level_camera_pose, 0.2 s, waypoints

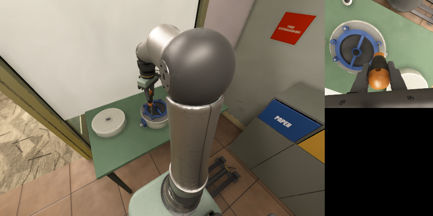R -66 418 482, 0 100 0, -50 0 -86, 31. Base. Camera 723, 0 73 68, 100 0 0
R484604371500600500450500414031 B500500500

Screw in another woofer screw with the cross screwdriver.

R484604371500600500498500400022
